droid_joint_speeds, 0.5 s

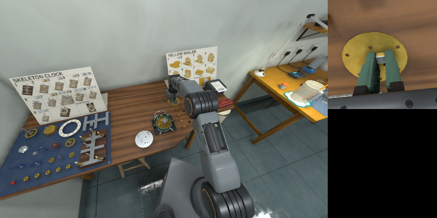R joints -29 56 62 0 62 -5, 578 294 16, 0 1 -100, -56 83 1, 12. Torso joints 472. Base. Head 17 52. Camera 12 189 643, 59 18 -79, 29 -96 0

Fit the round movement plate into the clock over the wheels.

[-0.01, -0.09, 0.05, 0.00, 0.03, 0.01, 1.00, 0.000, 0.000, 0.000, 0.000, 0.00, 0.00]
